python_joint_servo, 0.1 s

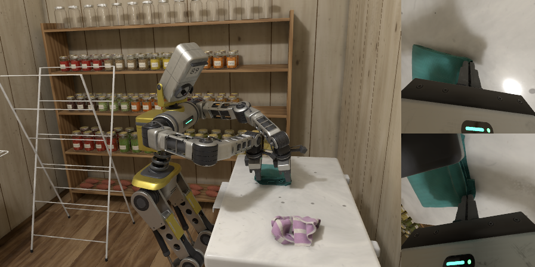R joints 89 29 -95 101 -90 65 -115, 439 -13 886, 7 32 -94, 13 -94 -31, 2. L joints 96 -13 -117 41 -83 86 58, 564 5 886, 14 32 -94, 13 -94 -31, 2. Torso joints 365. Base. Camera 724 -1401 1535, -35 89 -30, 93 36 -4
right.servo_j([1.553, 0.499, -1.666, 1.768, -1.576, 1.139, -2.002])
right.gripper.move(0.002)
left.servo_j([1.673, -0.223, -2.036, 0.707, -1.451, 1.506, 1.013])
left.gripper.move(0.002)
torso.move(0.365)
base.move(0.000, 0.000, 0.000)

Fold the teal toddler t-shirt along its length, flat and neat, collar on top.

right.servo_j([1.572, 0.498, -1.649, 1.782, -1.570, 1.146, -1.978])
right.gripper.move(0.005)
left.servo_j([1.702, -0.199, -2.025, 0.744, -1.443, 1.520, 1.017])
left.gripper.move(0.005)
